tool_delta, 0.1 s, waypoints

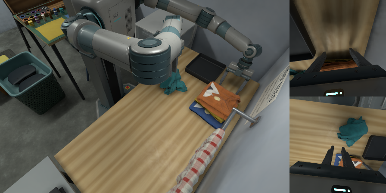R 145 620 596, 12 99 -10, 70 -1 71, 32. L 523 789 606, -17 95 -26, 77 -3 -64, 99. Base. Camera 1608, 0 82 57, 100 0 0

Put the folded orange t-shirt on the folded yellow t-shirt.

R503492499500500500500 L498500505500501503500 B500500500
